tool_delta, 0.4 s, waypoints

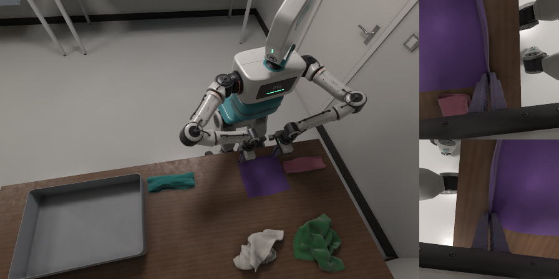R 253 1075 504, 0 100 -3, 22 -3 -97, 6. L 455 1075 549, 0 100 -3, -23 3 97, 7. Base. Camera 1888, 5 86 51, 100 -6 0

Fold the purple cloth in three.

R499505483501500500494 L499495483499499500494 B500500500
